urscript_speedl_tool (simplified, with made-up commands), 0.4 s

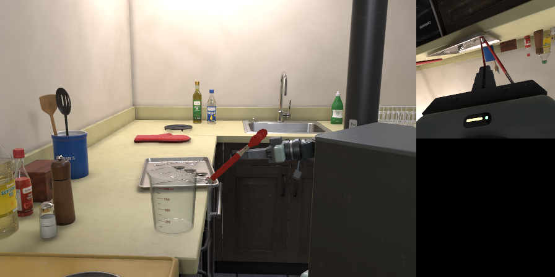R 107 290 1211, -94 17 30, -31 0 -95, 4. Camera 410, 0 19 98, 100 0 0

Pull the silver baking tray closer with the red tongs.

speedl(in_tool([0.002, 0.116, -0.008, -0.31, 0.00, -0.05]), a=5)
rq_move(254)
